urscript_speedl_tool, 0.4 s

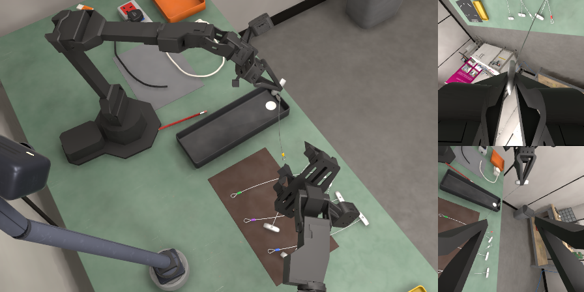R 124 853 439, 0 46 89, 57 -73 38, 66. L 97 879 642, 79 55 -28, -8 55 83, 8. Camera 1217, -4 87 48, 100 5 0

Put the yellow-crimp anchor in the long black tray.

speedl(in_tool([-0.017, -0.023, -0.048, -0.01, -0.02, 0.00]), a=5) # right
rq_move(1) # right
speedl(in_tool([-0.065, 0.175, -0.094, -0.51, 0.10, -0.41]), a=5) # left
rq_move(255) # left
